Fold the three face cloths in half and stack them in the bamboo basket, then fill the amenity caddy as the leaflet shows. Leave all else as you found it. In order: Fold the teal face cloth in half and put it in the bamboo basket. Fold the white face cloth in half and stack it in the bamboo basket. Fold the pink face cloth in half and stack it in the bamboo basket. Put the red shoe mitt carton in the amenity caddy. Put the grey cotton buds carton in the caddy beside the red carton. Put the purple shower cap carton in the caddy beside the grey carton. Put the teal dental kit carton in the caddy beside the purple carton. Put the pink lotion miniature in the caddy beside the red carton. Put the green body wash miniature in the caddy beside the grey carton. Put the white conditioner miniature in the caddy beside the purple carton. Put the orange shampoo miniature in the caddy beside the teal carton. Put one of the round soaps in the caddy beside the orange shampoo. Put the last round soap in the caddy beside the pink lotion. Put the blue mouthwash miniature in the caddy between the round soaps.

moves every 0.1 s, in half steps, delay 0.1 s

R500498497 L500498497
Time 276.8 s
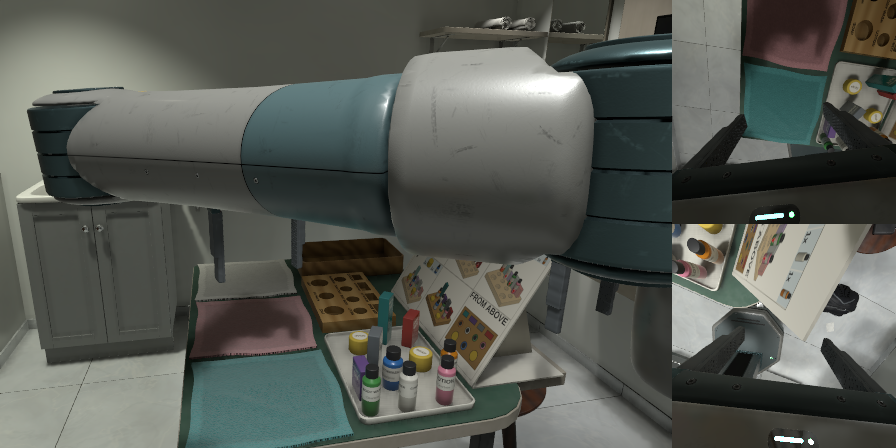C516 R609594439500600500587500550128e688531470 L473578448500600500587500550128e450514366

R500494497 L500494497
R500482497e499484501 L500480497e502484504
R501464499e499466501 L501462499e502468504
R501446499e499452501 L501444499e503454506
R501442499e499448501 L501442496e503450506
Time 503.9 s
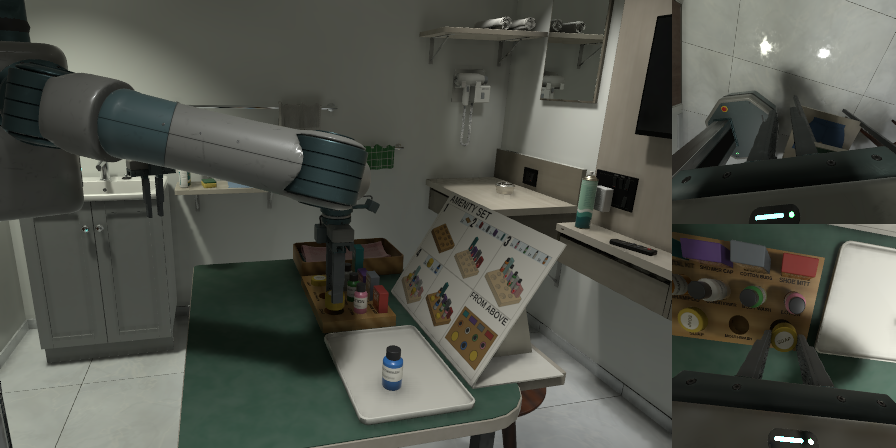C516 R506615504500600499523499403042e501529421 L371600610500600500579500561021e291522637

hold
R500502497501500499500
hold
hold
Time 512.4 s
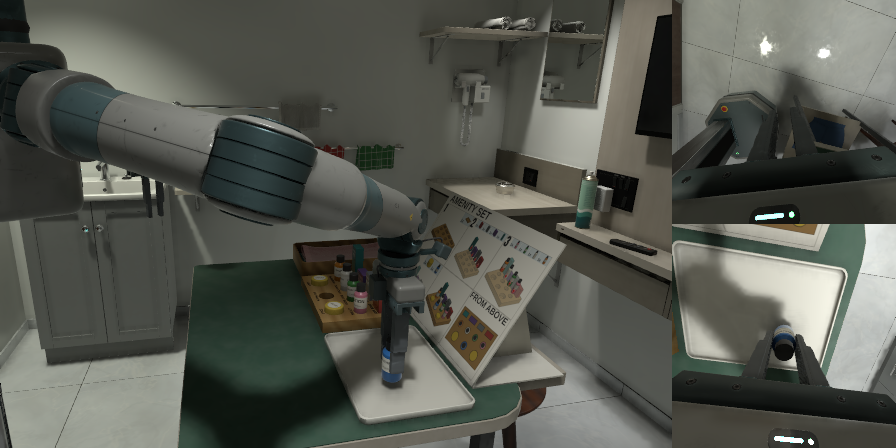C516 R531616443500600500523500403035e484520378 L371600609500600500579500561021e291522637

R462460572
R456474585
R450484591e528504546
R450490591e531504554
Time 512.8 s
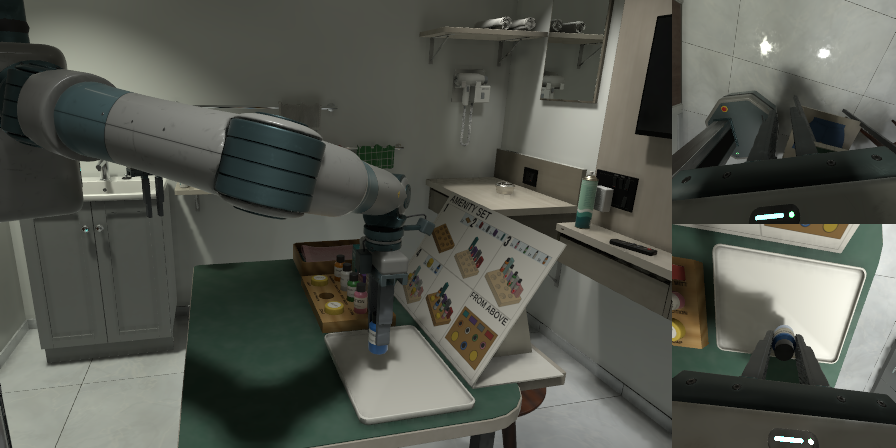C516 R524611456500600499523499403035e487521383 L371600610500600500579500561021e291522637

R447492591e531506557
R449494592e532512563
R452494592e530514564
R455496595e532514574
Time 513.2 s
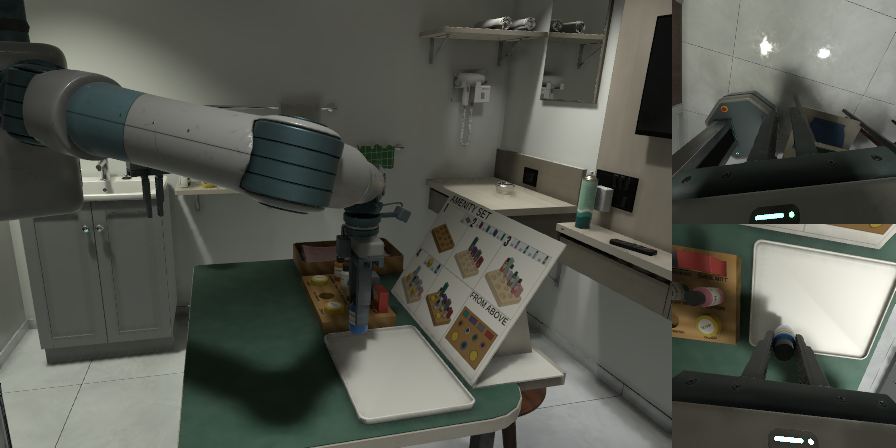C516 R516610472500600499523499403035e493522393 L371600610500600500579500561021e291522637

R459496596503500500500e531512578
R463498597e529512583
R467498599
R470498598
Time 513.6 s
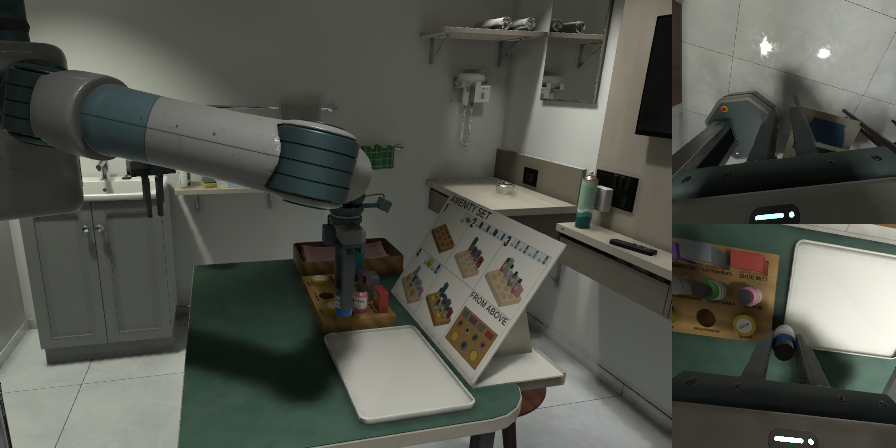C516 R509610489500600500523500403035e498524407 L371600610500600500579500561021e291522637

R472498600
R473500598
R475500600
R474504597e511510602
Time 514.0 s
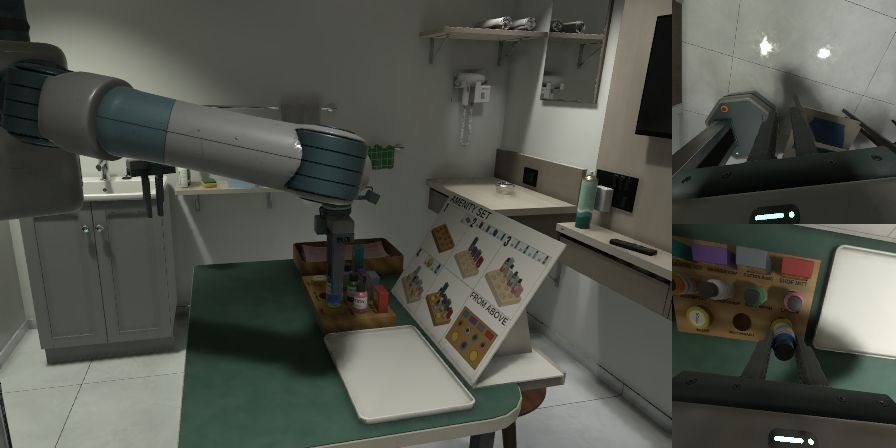C516 R505610507500600500523500403035e501527423 L371600610500600500579500561021e291522637

R479508593
R481516578
R486522561
R491528536
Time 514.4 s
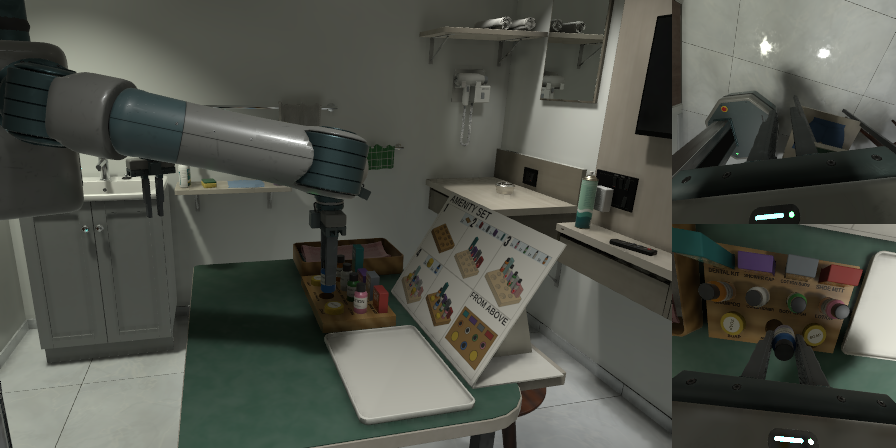C516 R502612522500600500523500403035e502529438 L370600610500600500579500561021e291522637

R498528514
R499520501
hold
hold
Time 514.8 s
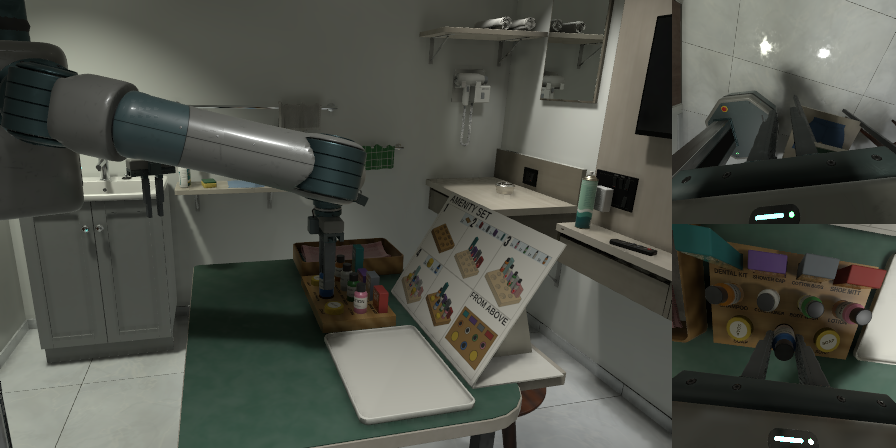C516 R501616524500600500523500403035e502532440 L370600610500600500579500561021e291522637

hold
R500502497
R500506497
R500508497
R500508497
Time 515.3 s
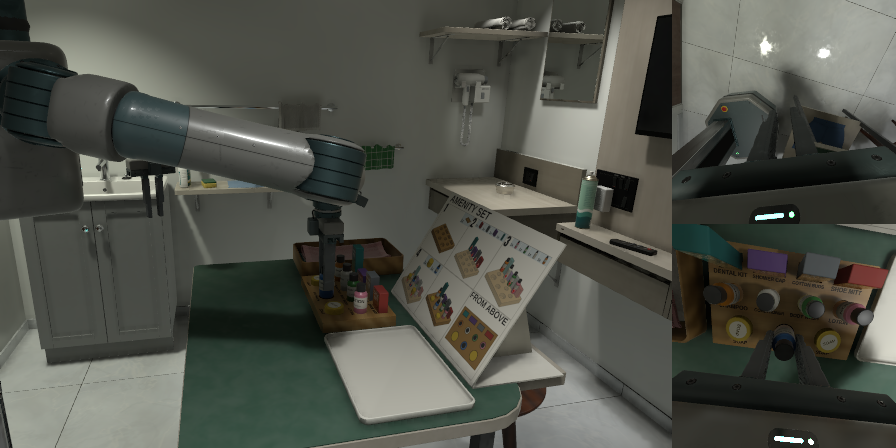C516 R501617524500600500523501403035e501532440 L370600610500600500579500561021e291522637

R500506497
hold
hold
hold
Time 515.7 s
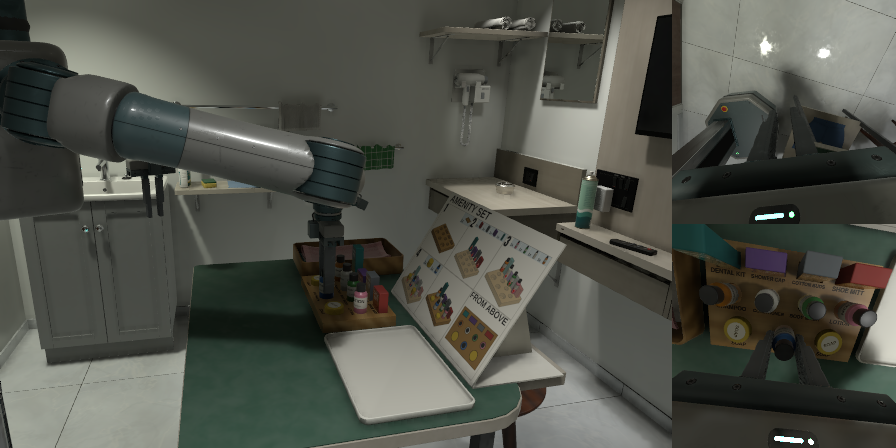C516 R502619524500600500523501403035e501533440 L370600610500600500579500561021e291522637

R499504499
R499510499
R499514499
R500512497
R500510497
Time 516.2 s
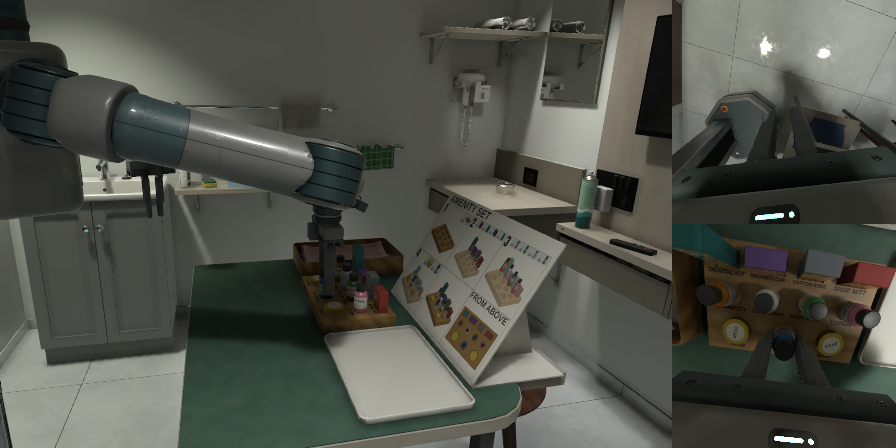C516 R501621524500600500523500403035e501534440 L370600610500600500579500561021e291522637

R500508497
hold
hold
R499500499500500500514
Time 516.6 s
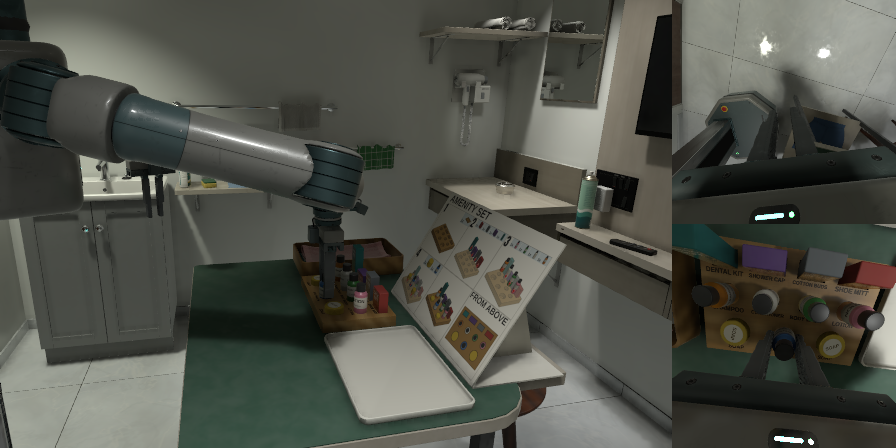C516 R502622524500600500523500403035e501534440 L370600610500600500579500561021e291522637

hold
R499498499
hold
hold
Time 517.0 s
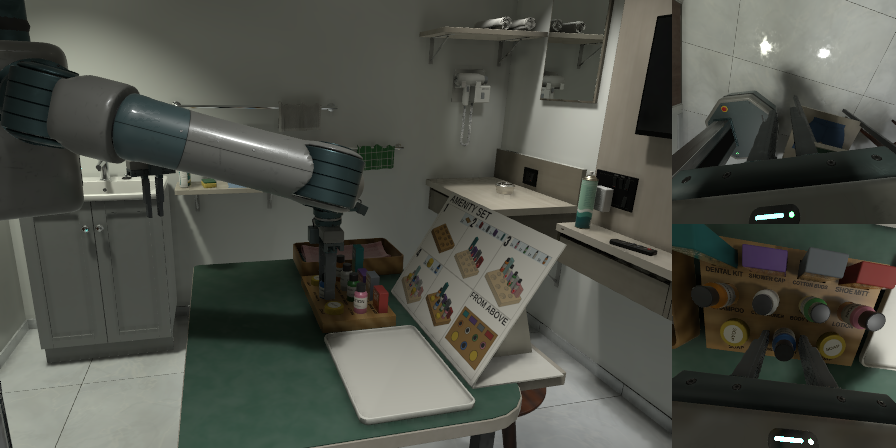C516 R502622524500600500523500403049e501534440 L371600610500600500579500561021e291522637

hold
hold
R500486497
R500470497
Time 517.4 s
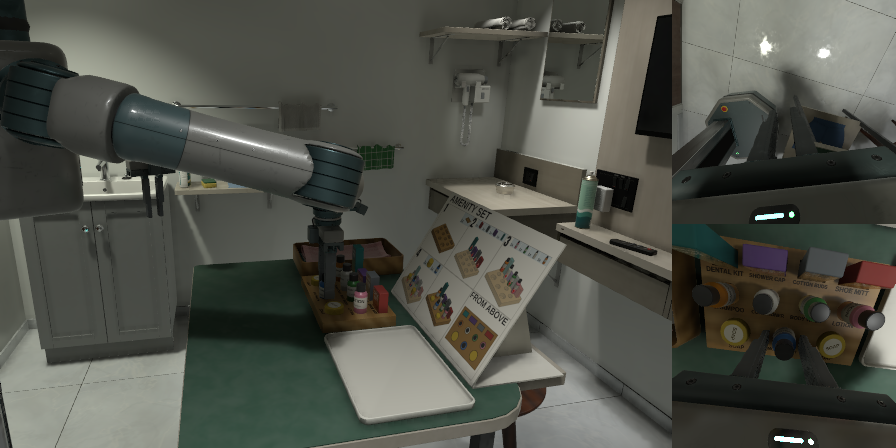C516 R501621524500600500523500403049e501534440 L370600610500600500579500561021e291522637

R498450496e507470498
R496436496
R490432493
R484438491
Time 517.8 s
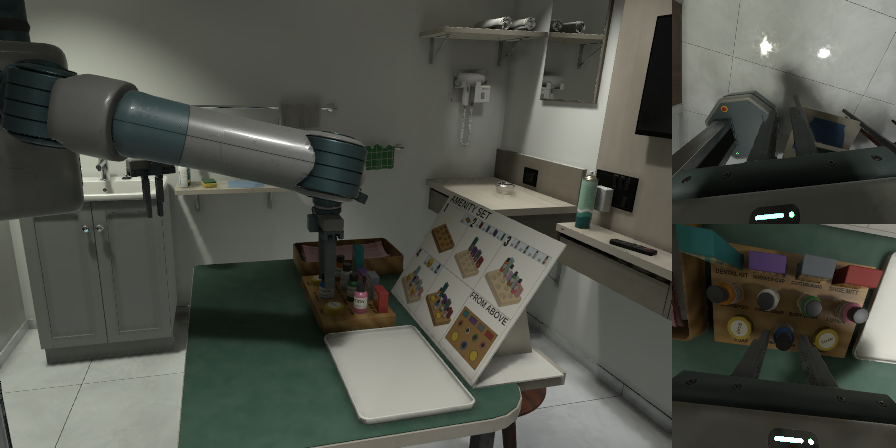C516 R501612523500600501523500403049e502529439 L370600610500600500579500561021e291522637

R483452489
R483464492
R487478493
hold
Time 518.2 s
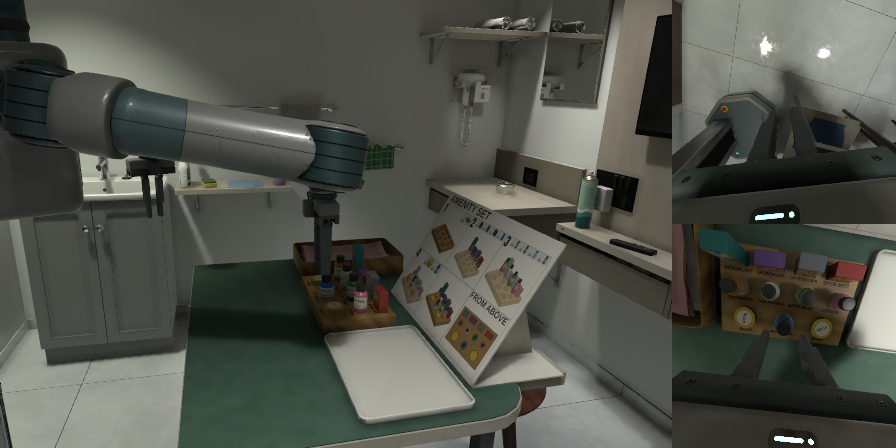C516 R498605522500600500523500403049e503526438 L370600610500600500579500561021e291522637

hold
hold
R488492492500500500540 L500498497500500500540
R474484487500500500540 L500498497500500500540
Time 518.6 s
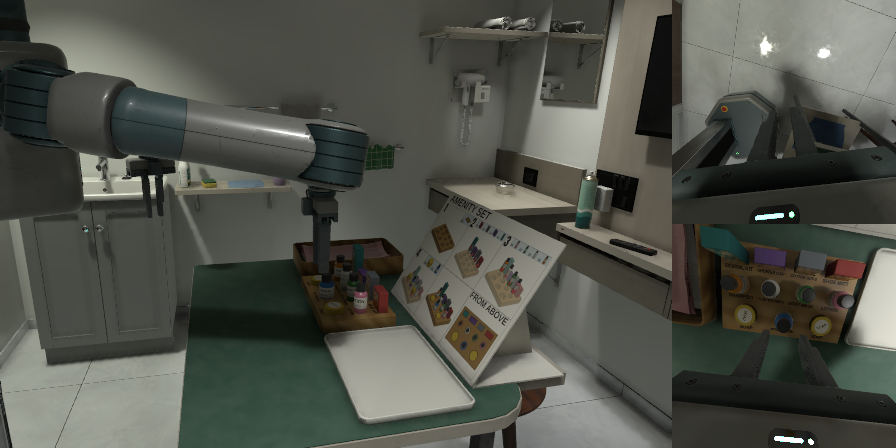C516 R498604522500600500523500403064e503525437 L371600610500600500579500561039e291522637

R454472476500500500540 L499498499500500500540
R437464468500500500539 L499498499500500500540
R421462461 L499498499500500500540
R410466456e501482482 L498498496500500500528
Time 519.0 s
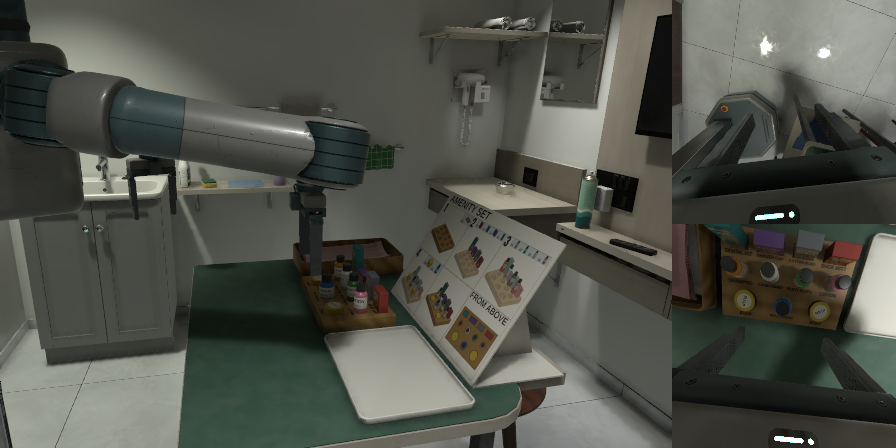C516 R488599517500600500523500403128e503524434 L370600610500600499579501561110e291522637

R402472455
R398476453 L500498497
R398480453
R402484455
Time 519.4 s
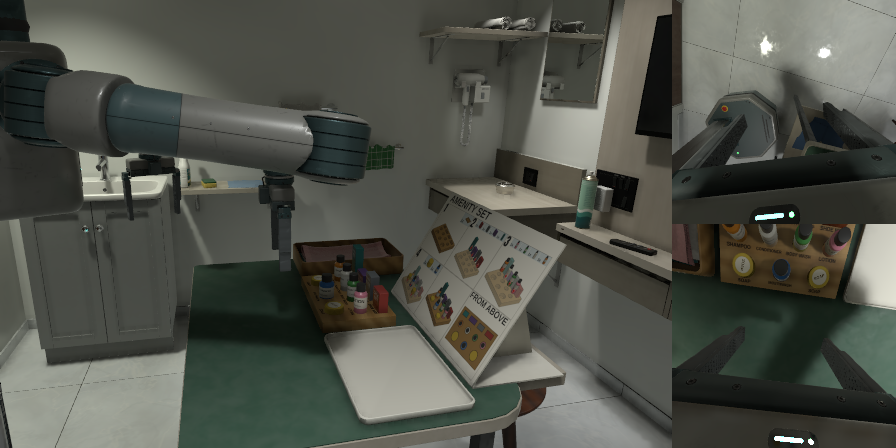C516 R471595510501600501523501403128e503522431 L370600610500600499579501561128e291522637

R411488460
R424492467
R440496473
R456498480
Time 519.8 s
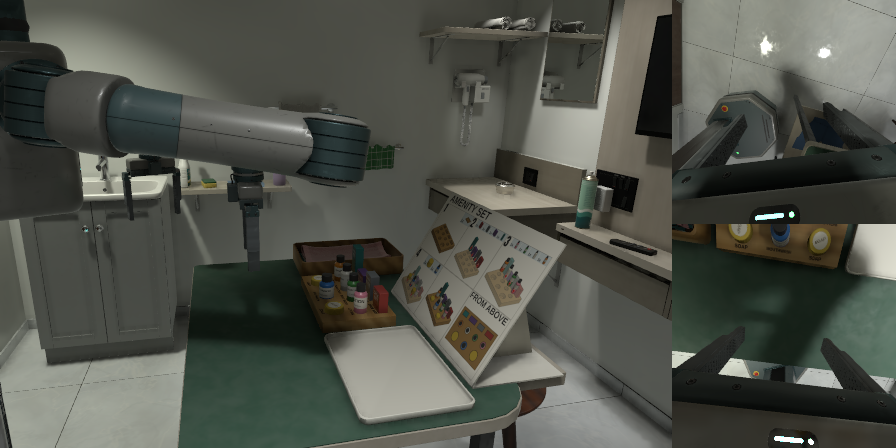C516 R458593504501600501523501403128e503523432 L370600610500600499579501561128e291522637

R474500487
hold
hold
hold
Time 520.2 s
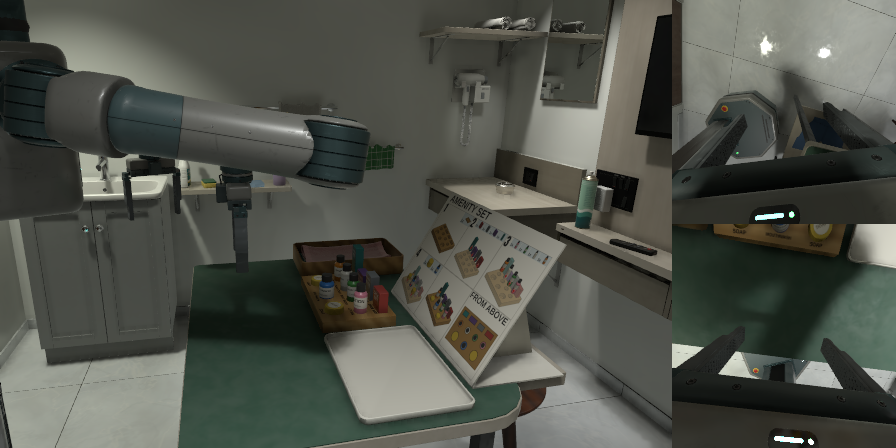C516 R454593503500600500523500403128e503524433 L371600610500600499579501561128e291522637

R499498499
hold
hold
hold
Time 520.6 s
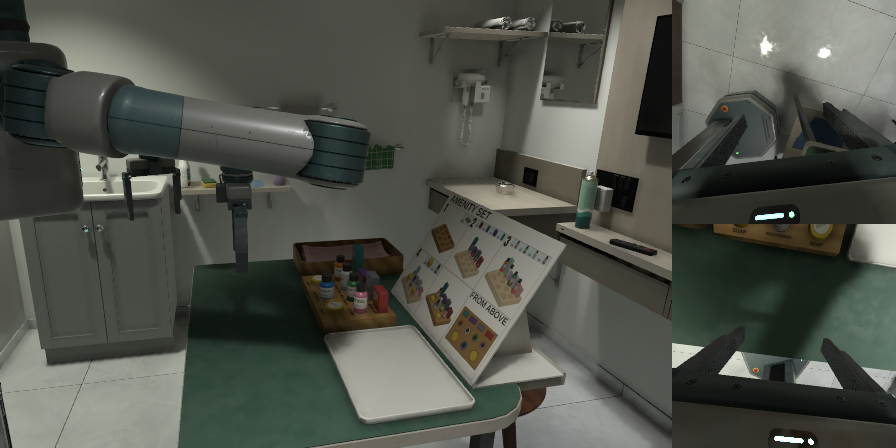C516 R454593503500600500523500403128e503524433 L371600610500600499579501561128e291522637

hold
hold
hold
hold
